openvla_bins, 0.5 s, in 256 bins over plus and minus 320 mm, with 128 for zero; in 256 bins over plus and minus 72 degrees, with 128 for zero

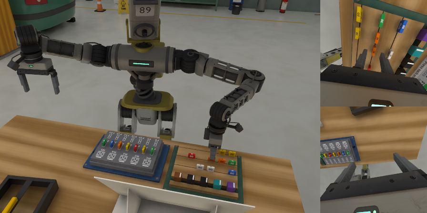R -448 -65 956, -1 84 55, -99 -8 9, 110. L 217 192 1043, -1 83 55, -23 53 -81, 37. Base. Camera 790, 1 -84 -55

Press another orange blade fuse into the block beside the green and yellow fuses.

128 128 128 128 128 128 255 128 138 134 128 127 129 0 128 128 128
